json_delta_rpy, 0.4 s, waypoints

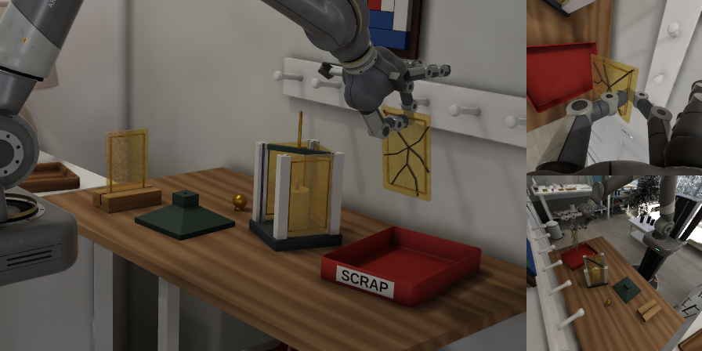R 698 -249 277, 72 7 -70, 69 3 72, 0, tips 0 10 165, 30 124 157, 0 26 182, -30 125 157. Camera -472 -1190 561, 65 72 -25, 75 -66 4

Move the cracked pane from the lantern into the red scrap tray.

{"arm": {"position": {"x": 35.3, "y": -18.4, "z": -88.8}, "rotation": {"roll": -1.0, "pitch": -4.4, "yaw": 5.1}, "thumb": {"thumb_x": 0.0, "thumb_y": 1.5, "thumb_z": -0.6}, "index": {"index_x": 0.0, "index_y": -0.2, "index_z": 0.2}, "middle": {"middle_x": 0.0, "middle_y": -11.4, "middle_z": -3.6}, "ring": {"ring_x": 0.0, "ring_y": 0.5, "ring_z": 0.0}}}
